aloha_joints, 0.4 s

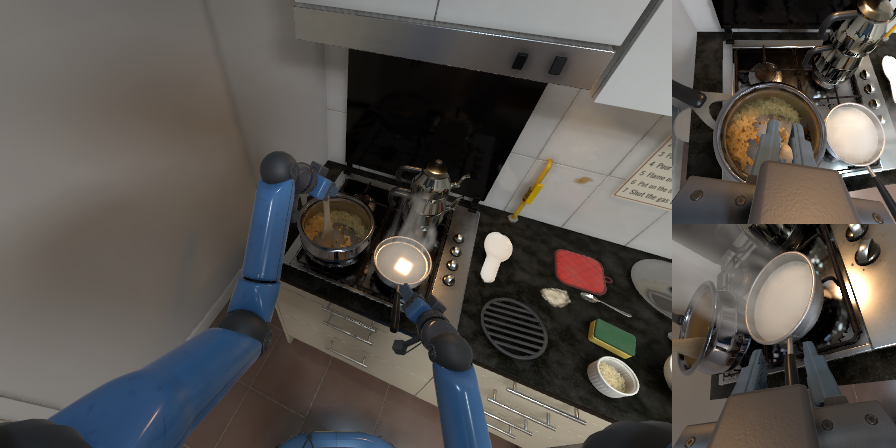R joints -1 -25 125 6 -45 37, 462 -196 201, 82 8 -57, -32 -76 -56, 42. L joints -12 32 95 18 -87 -22, 685 16 366, 53 -44 -73, -64 -77 0, 14. Torso joints 839. Base. Head 0 50. Camera 106 0 911, 64 0 -77, 0 -100 0
[-0.209, 0.557, 1.666, 0.322, -1.527, -0.377, 0.15, -0.009, -0.432, 2.182, 0.097, -0.792, 0.641, 0.45, 0.839, 0.000, 0.000, 0.000, 0.001, 0.872]

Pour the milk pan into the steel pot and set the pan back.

[-0.335, 0.572, 1.639, 0.243, -1.489, -0.284, 0.00, -0.009, -0.433, 2.182, 0.097, -0.792, 0.641, 0.45, 0.839, 0.000, 0.000, 0.000, 0.004, 0.871]
